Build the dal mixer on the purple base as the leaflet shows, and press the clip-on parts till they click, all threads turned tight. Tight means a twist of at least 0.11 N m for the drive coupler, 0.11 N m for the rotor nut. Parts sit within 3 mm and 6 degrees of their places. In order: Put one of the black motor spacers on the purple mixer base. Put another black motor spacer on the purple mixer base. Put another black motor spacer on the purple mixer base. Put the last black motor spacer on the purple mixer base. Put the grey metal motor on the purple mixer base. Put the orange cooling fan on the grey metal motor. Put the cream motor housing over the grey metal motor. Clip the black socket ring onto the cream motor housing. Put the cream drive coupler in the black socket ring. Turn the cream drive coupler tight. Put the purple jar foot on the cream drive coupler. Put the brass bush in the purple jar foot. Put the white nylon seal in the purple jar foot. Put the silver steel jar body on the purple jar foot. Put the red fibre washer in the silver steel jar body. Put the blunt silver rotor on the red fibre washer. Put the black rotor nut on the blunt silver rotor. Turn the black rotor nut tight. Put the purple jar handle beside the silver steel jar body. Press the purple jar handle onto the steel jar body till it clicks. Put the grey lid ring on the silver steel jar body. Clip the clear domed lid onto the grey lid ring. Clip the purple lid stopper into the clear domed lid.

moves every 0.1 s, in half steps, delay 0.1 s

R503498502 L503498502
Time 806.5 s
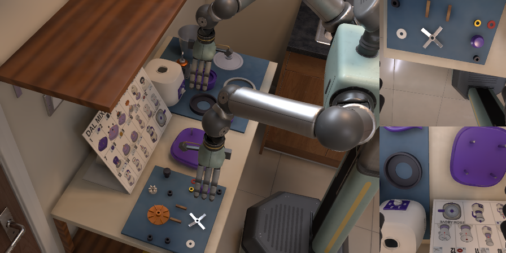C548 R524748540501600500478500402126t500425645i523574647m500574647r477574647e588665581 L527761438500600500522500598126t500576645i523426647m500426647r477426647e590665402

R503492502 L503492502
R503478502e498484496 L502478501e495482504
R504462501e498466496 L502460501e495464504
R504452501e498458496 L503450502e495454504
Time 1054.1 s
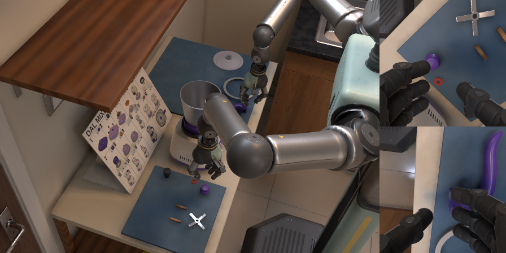C548 R578800562500600500401500512020t500480645i523518646m500518647r477518646e616693614 L525783456501600500405501469028t500524645i523478646m500478646r477478646e542678393

L497508515499576502500t500499500i500501500m500500501r500501500e486518517
L495508514500576500500t500495498i500502499m500502499r500502499e489506519
L494508515500576500500t500498500i500502500m500502500r500502500e492496521
L497510515500574500500t500499500i500501500m500501500r500501500e493496524
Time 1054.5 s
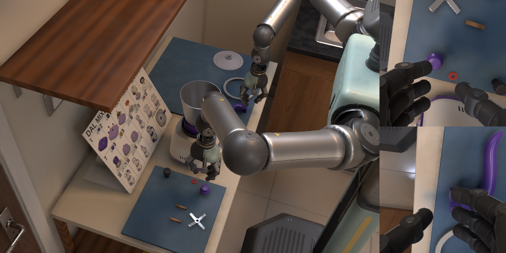C548 R578800562500600500401500512020t500480645i523518646m500518647r477518646e616693614 L524785459501600500402501519025t500522644i523480646m500479647r477480646e540680395

L497510515500576500500t500497500i500502500m500502500r500502500e491504520
L497508515502576501500t500499500i500501500r500501500e490516510
L498510513502574501500t500499500
L496510512502574501500
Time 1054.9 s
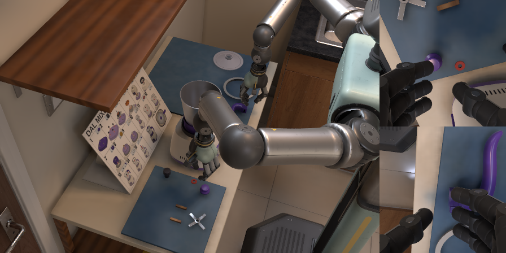C548 R578800562500600500401500512020t500480645i523518646m500518647r477518646e616693614 L523787462501600500427501569021t500520644i523482646m500481646r477482646e539681399

L495508514499574502500t500499500
L497510515499576502500t500496499i500502499m500502499r500502499
L496510517500576500500t500495498i500503499m500503499r500503499e492510519
L494510515502576501500t500496499e492512514
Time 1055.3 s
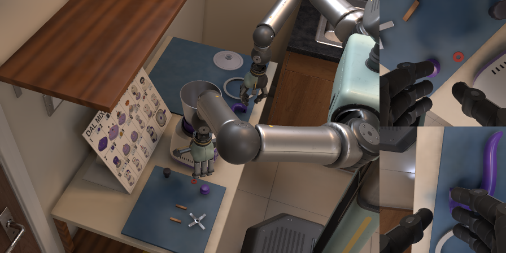C548 R578800562500600500401500512020t500480645i523518646m500518647r477518646e616693614 L521790465500600499475501597019t500519644i523482646m500482646r477482646e537681404

L495512514502576501500t500503501i500499501m500499501r500499501e493506520
L496512512500576500500t500504502
L497512515500576500500e493508524
L497514515502574501500e492520519
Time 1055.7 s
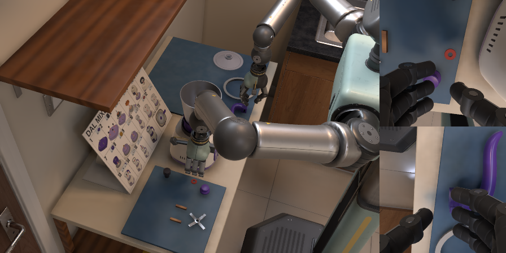C548 R578800562500600500401500512020t500480645i523518646m500518647r477518646e616693614 L520793469501600500538500592018t500518644i523483646m500483646r477483646e536682409

L496524512502570501500e491522523
L497534510500564500500e490520527
L498538506499540502500e491520523
L500536503502516501500e494520513
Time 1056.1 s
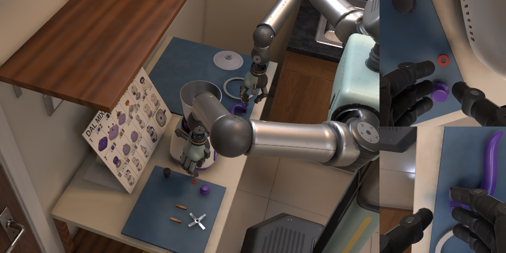C548 R578800562500600500401500512020t500480645i523518646m500518647r477518646e616693614 L519798472501600500575500566019t500519645i523482647m500482646r477483647e534685412

L503522500
hold
hold
hold
